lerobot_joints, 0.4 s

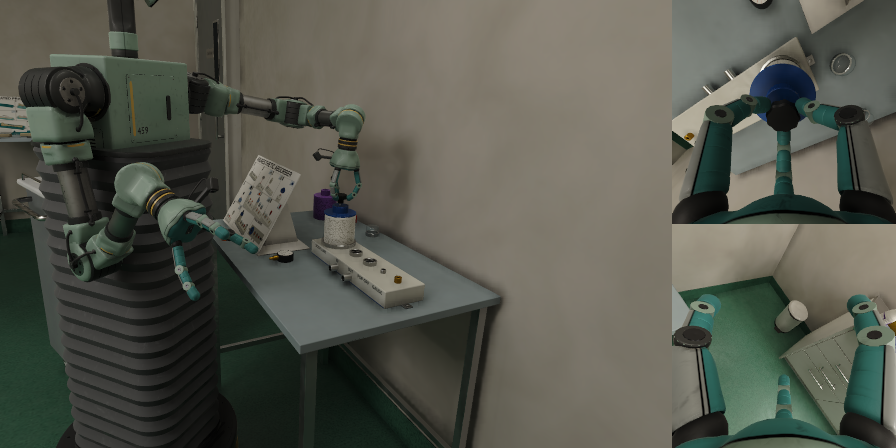R joints 4 -2 9 139 29 -96 113, 496 -275 239, 88 -12 -46, -11 -99 5, 142, tips 0 -82 147, 71 41 147, -71 41 147. L joints 69 63 -71 95 -135 116 132, 462 406 212, -8 -2 -100, -76 64 5, 34, tips 0 23 146, 22 -13 146, -23 -13 146. Torso joints 481. Base. Camera 957 -920 547, -34 89 -29, 93 37 5
{"right_j1.pos": 4.3, "right_j2.pos": -1.5, "right_j3.pos": 9.1, "right_j4.pos": 139.0, "right_j5.pos": 29.3, "right_j6.pos": -96.1, "right_j7.pos": 113.3, "right_grip.pos": 100, "right_thumb_x.pos": 0.0, "right_thumb_y.pos": -81.8, "right_thumb_z.pos": 146.7, "right_index_x.pos": 70.7, "right_index_y.pos": 40.8, "right_index_z.pos": 146.7, "right_middle_x.pos": -70.7, "right_middle_y.pos": 40.8, "right_middle_z.pos": 146.7, "left_j1.pos": 69.5, "left_j2.pos": 62.5, "left_j3.pos": -71.0, "left_j4.pos": 95.4, "left_j5.pos": -134.8, "left_j6.pos": 116.5, "left_j7.pos": 132.3, "left_grip.pos": 24, "left_thumb_x.pos": 0.0, "left_thumb_y.pos": 23.2, "left_thumb_z.pos": 145.8, "left_index_x.pos": 22.0, "left_index_y.pos": -12.6, "left_index_z.pos": 145.6, "left_middle_x.pos": -22.5, "left_middle_y.pos": -13.3, "left_middle_z.pos": 145.8, "t1.pos": 481.3, "forward.pos": 0.0, "left.pos": 0.0, "turn_left.pos": 0.0}

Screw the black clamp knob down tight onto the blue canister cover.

{"right_j1.pos": 4.3, "right_j2.pos": -1.5, "right_j3.pos": 9.1, "right_j4.pos": 138.9, "right_j5.pos": 29.3, "right_j6.pos": -96.1, "right_j7.pos": 113.2, "right_grip.pos": 100, "right_thumb_x.pos": 0.0, "right_thumb_y.pos": -81.8, "right_thumb_z.pos": 146.7, "right_index_x.pos": 70.7, "right_index_y.pos": 40.8, "right_index_z.pos": 146.8, "right_middle_x.pos": -70.7, "right_middle_y.pos": 40.8, "right_middle_z.pos": 146.8, "left_j1.pos": 69.5, "left_j2.pos": 62.6, "left_j3.pos": -71.7, "left_j4.pos": 95.2, "left_j5.pos": -134.1, "left_j6.pos": 115.1, "left_j7.pos": 127.3, "left_grip.pos": 13, "left_thumb_x.pos": 0.0, "left_thumb_y.pos": 11.5, "left_thumb_z.pos": 141.0, "left_index_x.pos": 7.4, "left_index_y.pos": -4.7, "left_index_z.pos": 138.6, "left_middle_x.pos": -7.1, "left_middle_y.pos": -4.5, "left_middle_z.pos": 138.8, "t1.pos": 481.3, "forward.pos": 0.0, "left.pos": 0.0, "turn_left.pos": 0.0}
